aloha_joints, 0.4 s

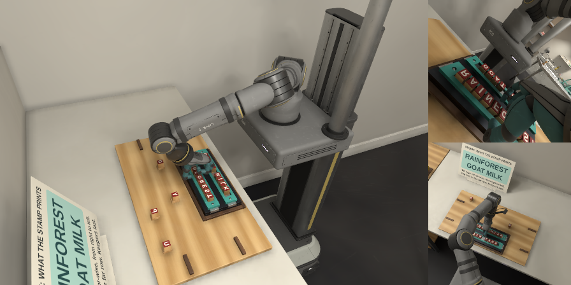R joints -52 69 -58 74 -127 -105 -9, 427 144 43, 0 0 -100, -100 0 0, 23, tips 14 14 91, 14 63 92, 5 36 57. Torso joints 582. Base. Camera 695 795 754, -34 -70 -63, -92 40 5
[-0.902, 1.205, -1.015, 1.287, -2.223, -1.827, -0.162, 0.29, 0.014, 0.014, 0.091, 0.014, 0.063, 0.092, 0.005, 0.036, 0.057, 0.582, 0.000, 0.000, 0.000]

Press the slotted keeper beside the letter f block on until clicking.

[-0.917, 1.130, -1.051, 1.220, -2.245, -1.892, -0.092, 0.33, 0.013, 0.012, 0.091, 0.013, 0.067, 0.092, 0.005, 0.036, 0.062, 0.581, 0.000, 0.000, 0.000]
